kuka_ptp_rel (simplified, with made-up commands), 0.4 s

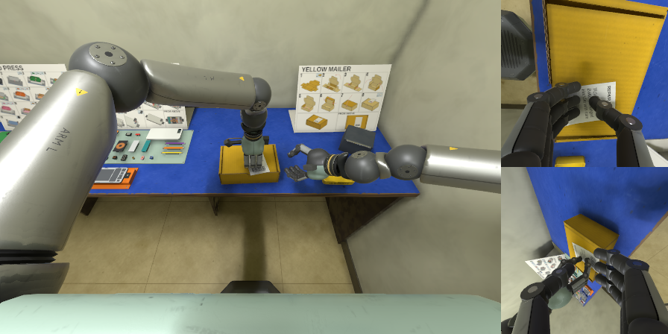R joints 101 67 -124 130 -15 -21 -68, 533 -145 151, 58 52 -63, -67 -13 -73, 29, tips 0 -24 145, 23 23 147, 0 23 147, -23 23 146. L joints 102 2 -118 76 -65 12 -12, 594 -7 89, 11 1 -99, 99 4 11, 13, tips 0 16 145, 23 -14 146, 0 -14 146, -23 -13 146. Torso joints 723. Base. Head 0 52. Camera 130 -1 642, 61 0 -79, 0 -100 0

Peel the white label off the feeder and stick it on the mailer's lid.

R: PTP_REL {A1 0.05, A2 -0.05, A3 0.05, A4 0.06, A5 -0.10, A6 -0.07, A7 0.13}
R: GRIP(29.8)
L: PTP_REL {A1 0.09, A2 0.41, A3 0.28, A4 1.17, A5 -0.12, A6 -0.49, A7 0.63}
L: GRIP(19.9)
L: SET_index({index_x 0.0, index_y -0.8, index_z 1.3})
L: SET_middle({middle_x 0.0, middle_y -1.5, middle_z 1.0})
L: SET_ring({ring_x 0.0, ring_y -0.9, ring_z 0.5})
